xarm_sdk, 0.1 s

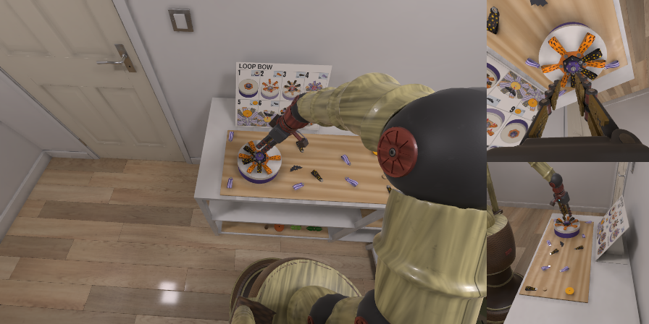R 524 299 164, 10 37 -92, -96 28 1, 32. Base. Camera 38 217 850, 48 17 -86, 34 -94 0
arm.set_servo_cartesian([524.3, 299.2, 163.5, 179.4, 22.4, -106.5])
arm.set_gripper_position(208)
base.move(0.0, 0.0, 0.0)

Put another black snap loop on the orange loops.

arm.set_servo_cartesian([529.3, 242.7, 150.6, 178.2, 17.1, -109.9])
arm.set_gripper_position(206)
base.move(0.0, 0.1, 0.0)
